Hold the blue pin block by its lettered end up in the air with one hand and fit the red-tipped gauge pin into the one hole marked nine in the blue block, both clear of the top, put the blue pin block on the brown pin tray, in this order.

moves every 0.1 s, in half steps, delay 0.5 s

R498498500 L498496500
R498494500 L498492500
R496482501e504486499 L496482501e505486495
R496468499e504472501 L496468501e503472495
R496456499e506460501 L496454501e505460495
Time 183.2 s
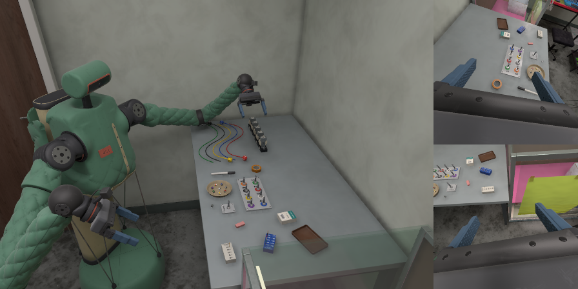C531 R437675415577563509523485404110e312735399 L546674609519555418403500478110e466727718

R496446501e509452496 L496446501e509454494
R498452500e508456497 L498452500e509458494
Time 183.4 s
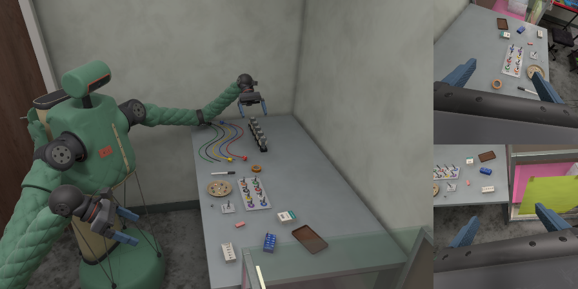C531 R438675415577563509523485404110e312734399 L546674609519555418403500478110e467726718

R498458500e506460499 L498458500e507462495
R498460500e506464501 L498460500e505464495
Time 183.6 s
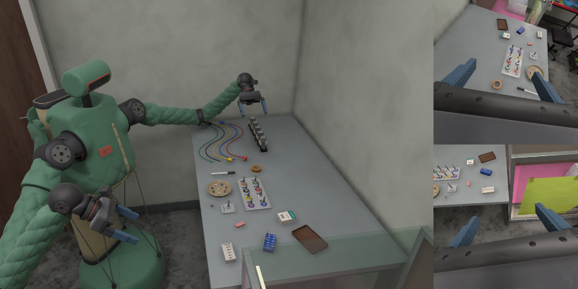C531 R437672415577563509523485404110e312731399 L546670609519555418403500478110e467723718

R498460500e506464501 L498458500e505462495
R498460500e504464501 L496458501e505462495
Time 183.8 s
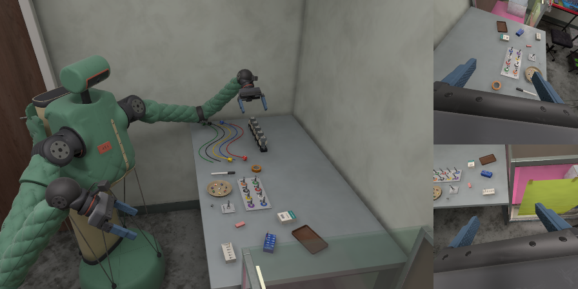C531 R437665415577563509523485404110e312726398 L546663609519555418403500478110e467718718

R496460501e504462501 L496458501e505462493
R496456501e506460501 L496456501e505460493
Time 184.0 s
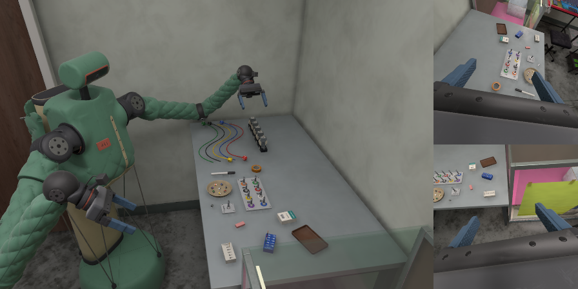C531 R437662415577563509523485404110e312721398 L546660609519555418403500478110e467714718

R498454500e506458501 L498454500e505458495
R498464500e503464504 L498464500e501464496
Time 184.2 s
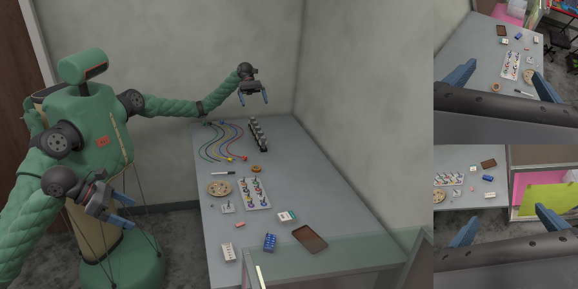C531 R437657415577563509523485404110e313717398 L546656609519555418403500478110e467709718

R496476501e501476504 L498476500e501476494
L496490501
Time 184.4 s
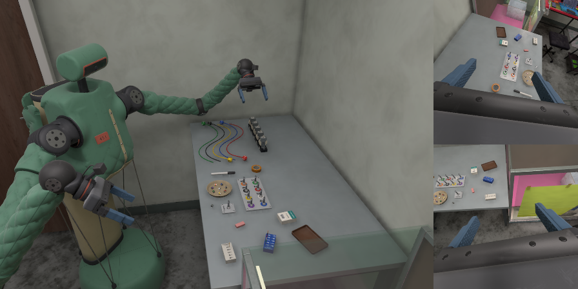C531 R437653415577563509523485404110e312712398 L546651609519555418403500478110e467705718

hold
hold
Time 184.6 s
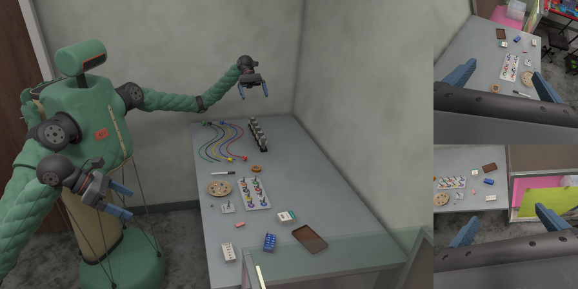C531 R437648415577563509523485404110e312708398 L546647609519555418403500478110e467700718

R498496498
hold
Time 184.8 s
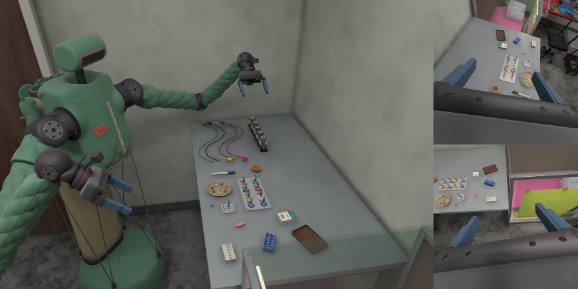C531 R437646415577563509523485404110e312705399 L546644609519555418403500478110e466697718

R502500502500498500485
R522512508496496503500
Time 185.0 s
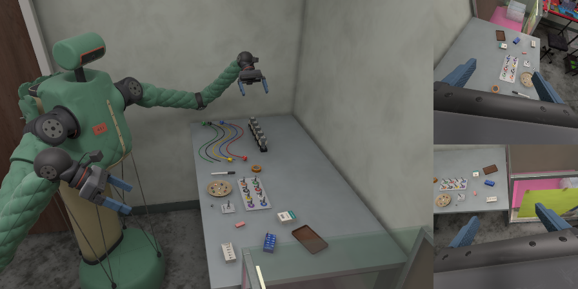C531 R437646415577563509523485404110e312705399 L546644609519555418403500478110e466697718

R544526517495492507471
R563538523494486509500
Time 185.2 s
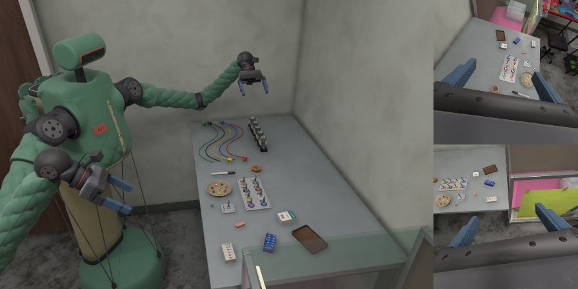C531 R438646415577563509523485404110e312705399 L546644609519555418403500478110e466697718

R578546529492484512484e579504500
R581550532490484512500e588508504
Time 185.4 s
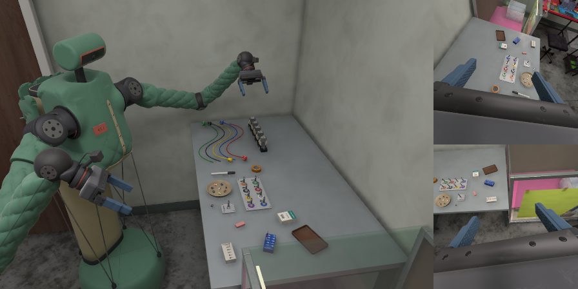C531 R438646415577563509524485404110e312705399 L546644609519555418403500478110e466697718

R577548531490482512500e587508509 L499498496
R576548529492482512500 L502506475502504500500
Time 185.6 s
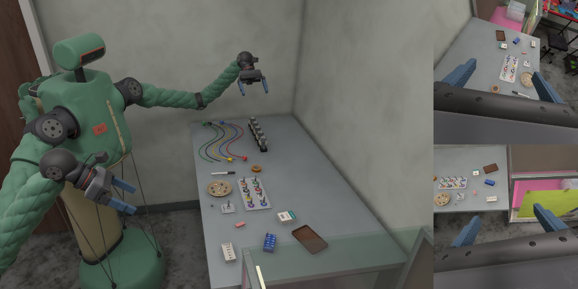C531 R443649417575565510527484405082e316704398 L546644609519555418403500478110e466697718

R578548529494482511500 L508516452504510497500
R578550529494482509500 L514526432506512497500
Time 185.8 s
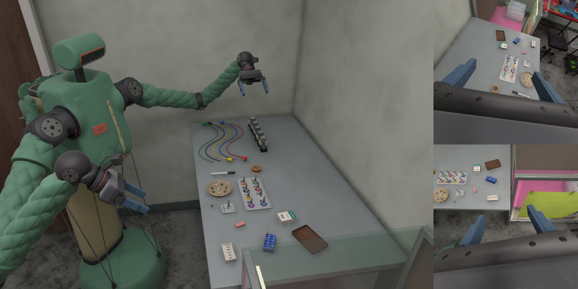C531 R452654420571569513534483407066e324704398 L546644609519555418403500478110e466697718

R578550527494482509500 L519530423506514499500
R576550529494482511500 L518530420506514499500
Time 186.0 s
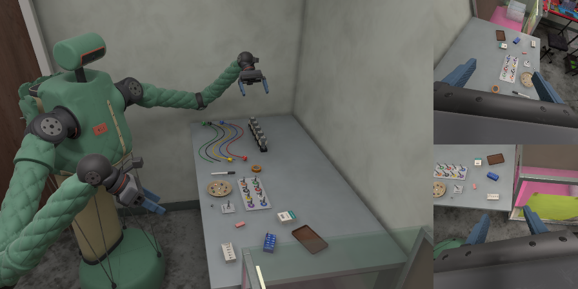C531 R463661424566574516542481412066e332704398 L547645608518555418402500478110e467697718

R576550529494482511500e587510529 L518532418506514499500e553520419
R574548527494482509500e585510531 L516530420506514497500e550522416
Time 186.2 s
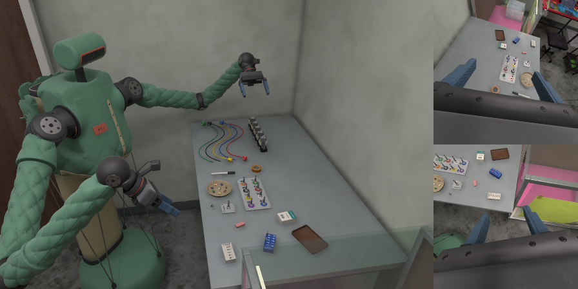C531 R472667427561577518549481415066e341705400 L548647601515556419402501483110e470697715

R574550529494482509500 L516532418506516497500
R572552530494482509500 L516532418506516499500
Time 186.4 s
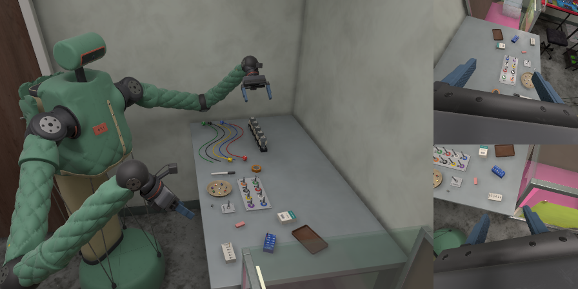C531 R479672429558579520554481418066e349706401 L550650595512558419401502487110e474698709

R574552527496480509500 L516532418506514499500
R574554527497480509500 L516532418504514499500
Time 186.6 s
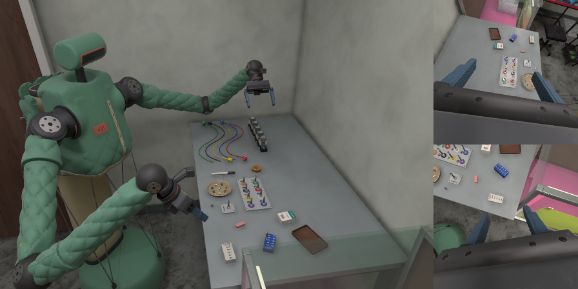C531 R488678432552582522561482423066e359706404 L553654586507560420400502492110e479699701

R574554529496480509500 L516532418504514499500
R572554530496480509500e582498546 L516532418504516497500
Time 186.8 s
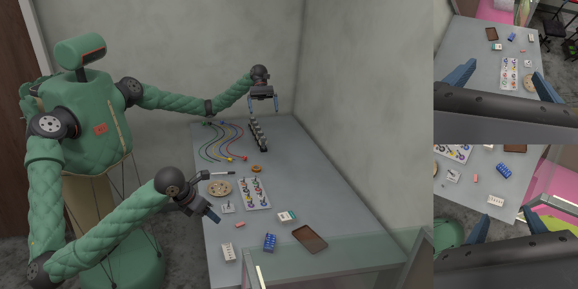C531 R497684436547585524567483428066e367707407 L555658577503561421400503499110e484701693

R570556526497482509500 L514532420504516497500
R568558526497482509500 L512532419504514499500
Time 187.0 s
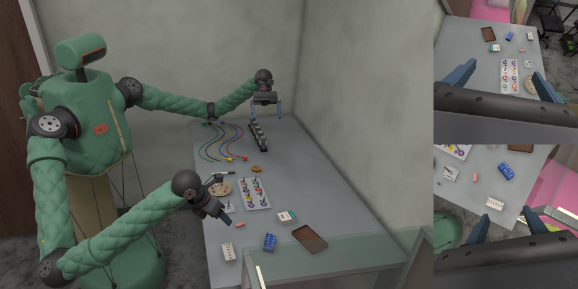C531 R505690439542587526573484434066e375706410 L557662568499563423400503504110e488702685

R568560526497480509500 L511530417504514499500e528504408
R563560525499480506500 L512532419504514497500e526502406
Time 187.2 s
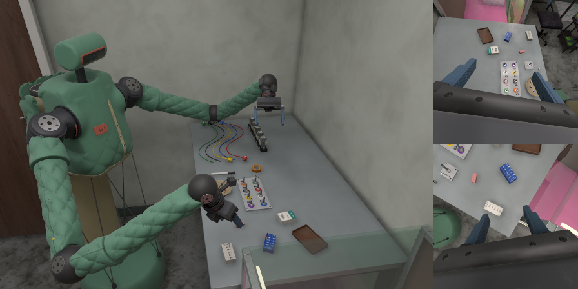C531 R514697442536589528579487440066e383706413 L559667559494564424401503510110e492703677

R562566525499480508500 L512534419504516497500e522498409
R558570526499480508500 L511532417504516499500e522492407
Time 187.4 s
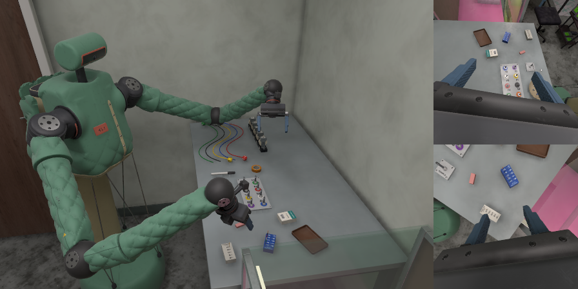C531 R523703445531591529583489446066e391705418 L561671550489566425401503517110e495703669

R547572524499482506500 L510532421504514499500e518492409
R527560515499486504500 L506524434502512500500
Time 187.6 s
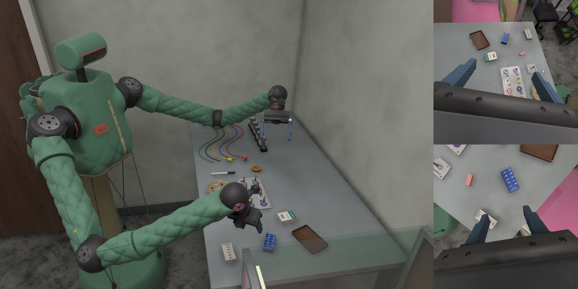C531 R531710448525592531588492453066e398704423 L563675540485567427403503523110e497703660

R512540508498490502500 L502514455502508500500
R501518504500496502500 L498504476
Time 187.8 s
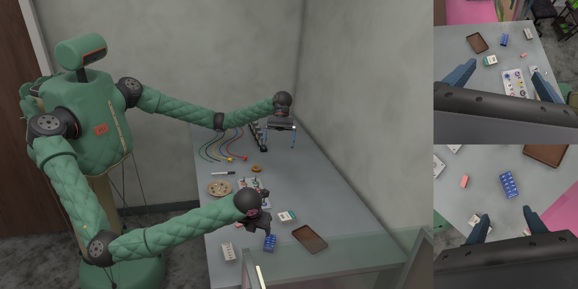C531 R538718451519593533592495460066e405703428 L564679531481568429404503529110e499703651

L497498494500500498500
hold
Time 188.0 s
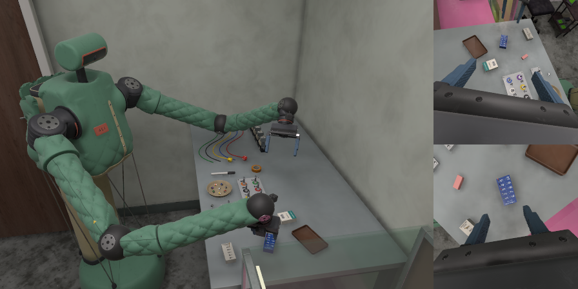C531 R544727453513593534594498467066e412703433 L566683522477569431406503534110e501702642

R498498500
L498498498
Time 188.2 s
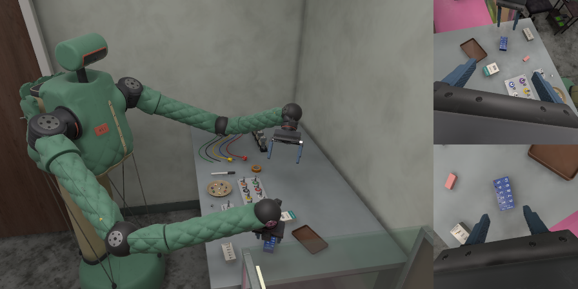C531 R546732454511593534596500471066e414702435 L567685517474569433407502538110e502702637

hold
R498496498 L495496497
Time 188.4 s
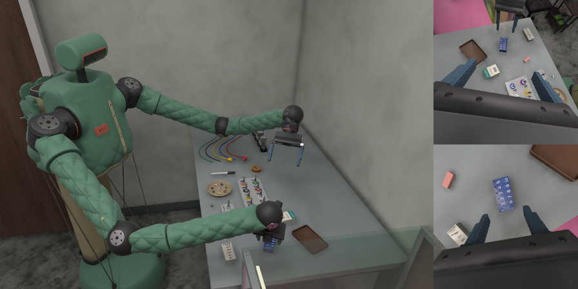C531 R545732455510593535596500471066e414702436 L566685516474569433408503538110e502702637

R496494499 L495494497
L496494499
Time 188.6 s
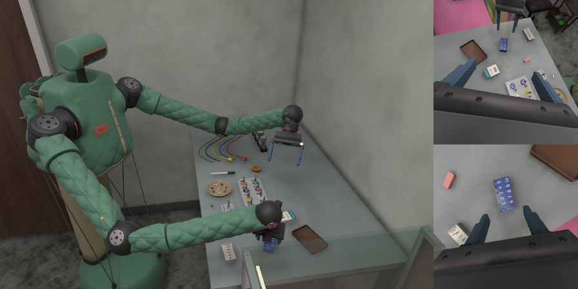C531 R545732455510593534596500471066e414703436 L567685516474569433408503538110e502702637

hold
hold
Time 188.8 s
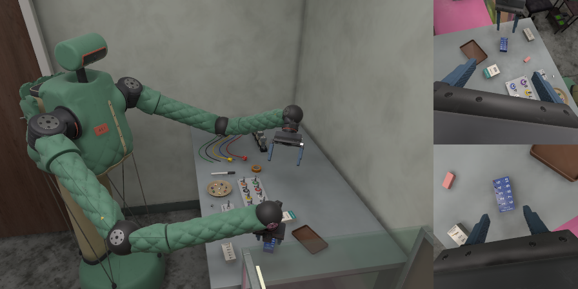C531 R546733455510593534596500471066e414703436 L567686516474569433408503538110e502702637

R499520504500500498490
R501544508500498498500
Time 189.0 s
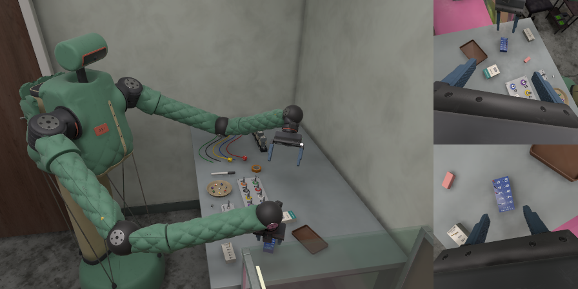C531 R546732455510593534596500471066e414702436 L566686516474569433408503538110e502702637

R502558512
R502556512
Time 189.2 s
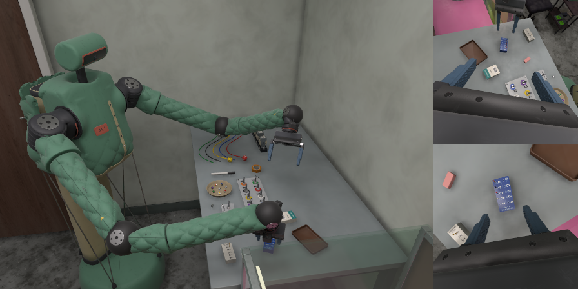C531 R545732455510593534596500471066e414702436 L566685516475569433407503538110e502702637

R499544508e516514530
R499524504e517508527
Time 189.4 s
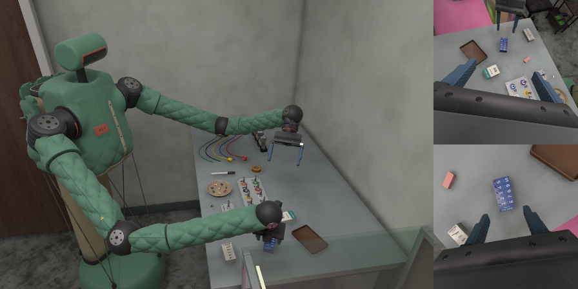C531 R546736455511593534596500471066e414703436 L566685516475569433407503538110e502702637

hold
R496498501
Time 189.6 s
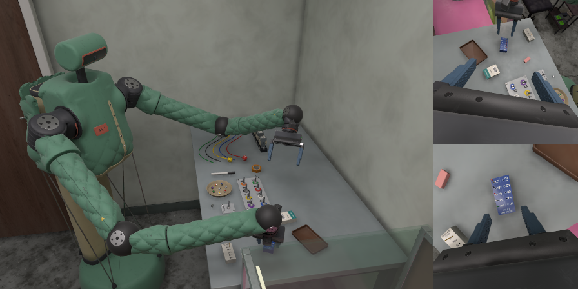C531 R546741456510593534596500472056e414705438 L566685516475569433407503538110e502702637

R496496499500500500460
R498498498500500500460
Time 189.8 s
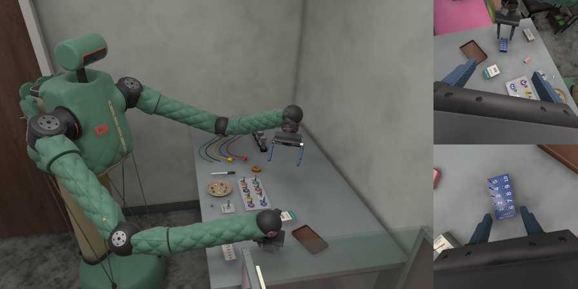C531 R547747457510593534596500472056e414708439 L566686516474569433407503538110e502702637

R498496500500500500460
R498496500500500500460
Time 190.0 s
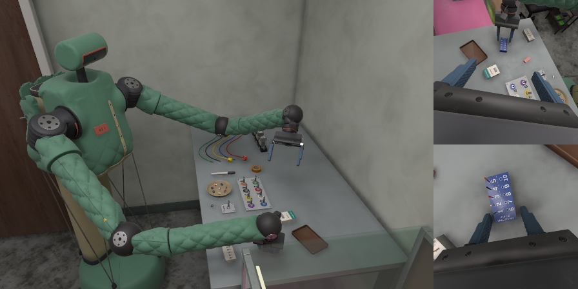C531 R547748458510593534596500472056e414708440 L566685516474569433408503538110e502701637

R498496500500500500490
R498496500500500500490
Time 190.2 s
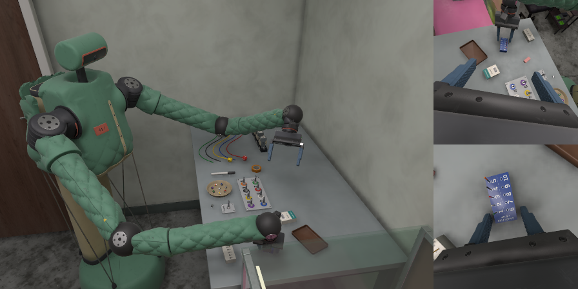C531 R546748457510593534596500472056e414708440 L566685516475569433407503538110e502701637

R496492501500500500490 L497496496500500500480
R496480499 L498504480502504500500
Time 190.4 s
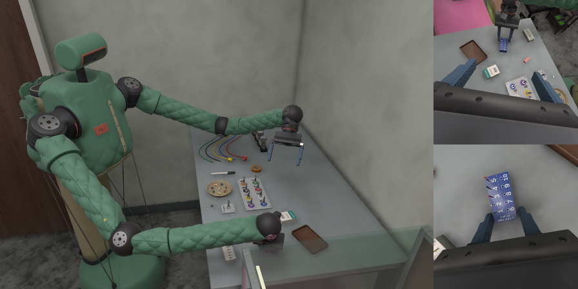C531 R547748458510593534596500472040e414708440 L566685516475569433407503538110e502701637

R498464498500502500500 L501514459502508500461
R502446500500512498500 L501524437502512500500
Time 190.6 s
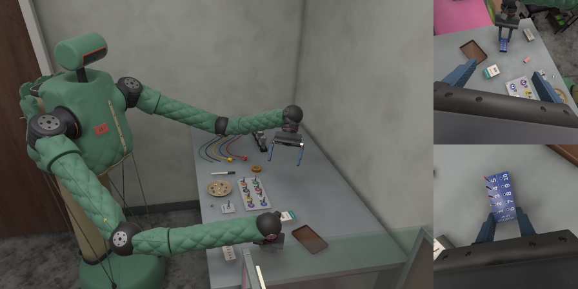C531 R547748458510593534596500472039e414708440 L566685516475569433407503538110e502701637

R506434501502522498500 L501530427502514500478
R511428502502528500500 L500532421502514500500
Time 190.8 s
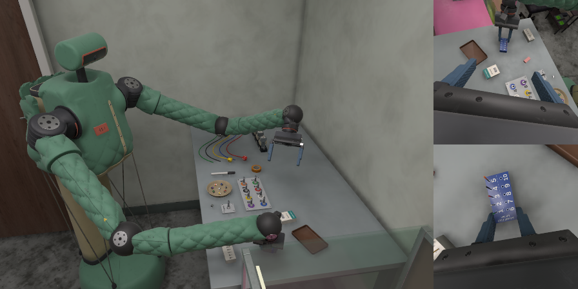C531 R547748458510593534596500472039e414708440 L566685516474569433407503538110e502701637

R515432503500532500500e525482514 L498532421502514500480
R524438508500532500500 L494530424502514500500
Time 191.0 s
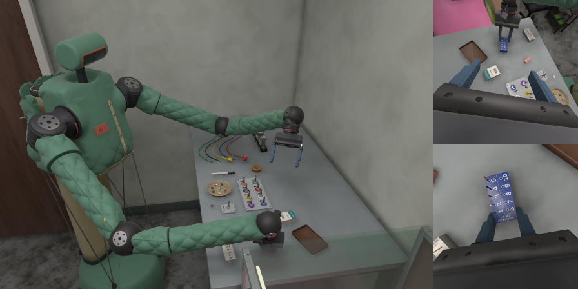C531 R547744458510594534596500471039e414707439 L567687511472570434409502541073e503701632

R530444509502530500500 L490532424502514500480
R528460509500524500500 L486530425500514500500e492476398
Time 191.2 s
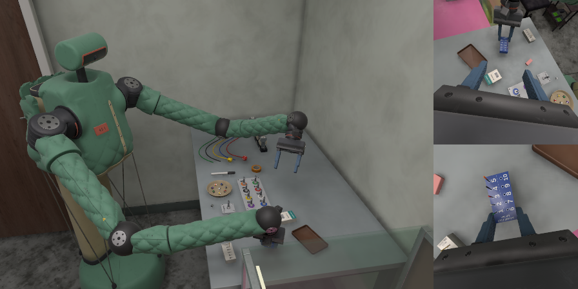C531 R548738458514593533593499464039e414706438 L567691503469570436411502546052e503699625

R520478509500516500500 L481532426500516500500e487476397
R509490504500508498500 L478524443500512500500
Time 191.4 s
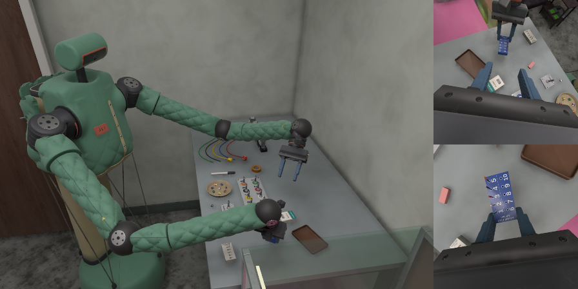C531 R550731458517593531588499453039e415704438 L567695495465570438414501551032e504697616

L477516463502506500500
L485506482
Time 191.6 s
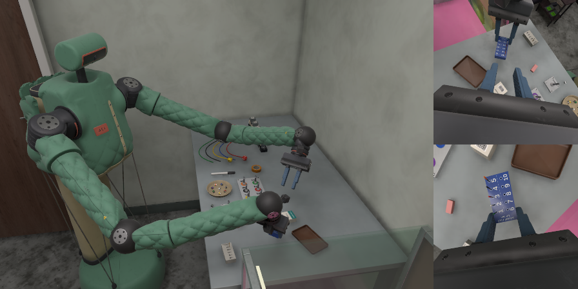C531 R553725459521593530582500443039e418702439 L567699486461571441417501555012e503695608

R498494502 L493498495500502498500
hold
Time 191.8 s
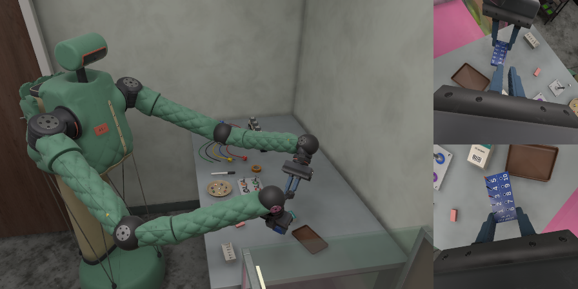C531 R556723460522593528578500437039e420700440 L565703478457570444421500561012e502694598

hold
hold
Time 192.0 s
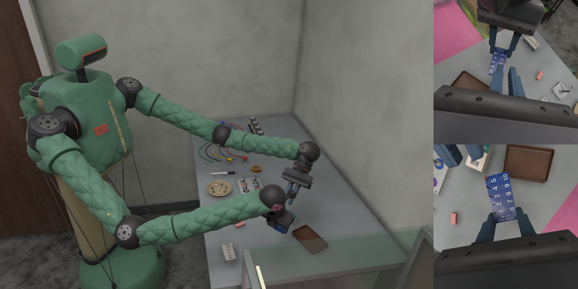C531 R556722460523593527577499436039e419700440 L563705473455571445422500563012e501693594

R496496501
L496494503
